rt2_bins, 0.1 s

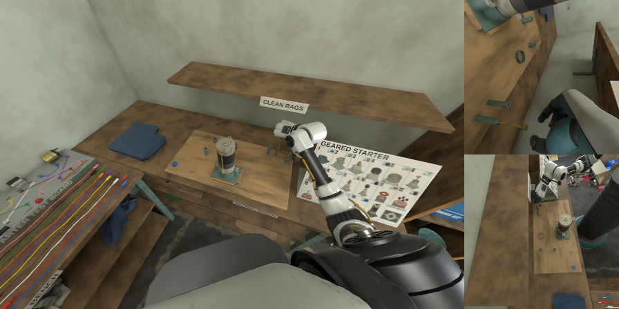R 547 -416 192, 49 -46 -74, 68 73 0, 13, tips 15 27 124, 15 66 126, 6 44 74, -10 40 66, -21 39 60. Base. Head -15 50. Camera 67 -26 724, 62 -17 -77, -27 -96 0

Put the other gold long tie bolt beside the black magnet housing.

0 130 126 122 126 128 126 222 128 128 128 128 128 128 128 128 128 128 128 128 128 128 128 128 128 128 128 128
